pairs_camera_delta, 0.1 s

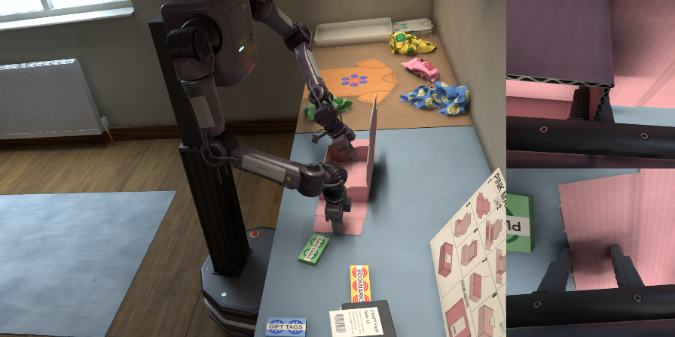R 265 178 1469, 18 77 62, 27 -64 72, 46. L 381 -39 1747, 59 73 34, 27 -58 77, 3. Base. Camera 1022, -16 -81 -56

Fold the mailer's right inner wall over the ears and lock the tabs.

R: position x=+2 y=-9 z=+5 rotation rx=+0.5 ry=-0.2 rz=-0.3 grip=-2 | L: position x=+0 y=+12 z=+9 rotation rx=+0.1 ry=-0.1 rz=+0.2 grip=-2 | base forward=+0 left=+0 turn_left=+0.0
